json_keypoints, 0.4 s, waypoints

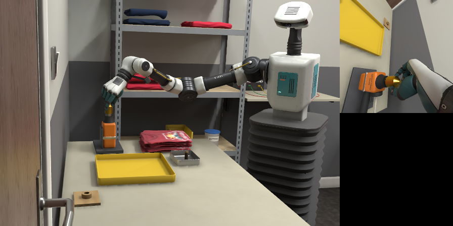R 513 -672 199, 9 -38 -92, 98 22 0, 17, tips 15 24 124, 15 68 125, 7 44 67, -10 40 60, -21 39 54. Base. Camera 1872 410 539, -85 -48 -20, -50 87 4
{"arm": {"points": [502.2, -626.4, 309.4, 494.4, -676.1, 198.9, 530.8, -667.9, 198.9], "thumb": [15.0, 23.7, 124.0], "index": [14.6, 68.3, 125.0], "middle": [6.8, 43.8, 67.5], "ring": [-9.5, 39.9, 59.7], "little": [-20.8, 38.9, 54.4]}, "base": [0.0, 0.0, 0.000]}

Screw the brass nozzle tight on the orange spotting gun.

{"arm": {"points": [521.5, -657.9, 316.9, 503.1, -669.1, 198.3, 523.5, -679.5, 198.3], "thumb": [16.0, 40.1, 120.1], "index": [17.6, 50.3, 120.0], "middle": [6.8, 43.8, 63.1], "ring": [-9.5, 40.9, 56.7], "little": [-20.8, 39.9, 52.4]}, "base": [-0.2, -0.2, -0.001]}
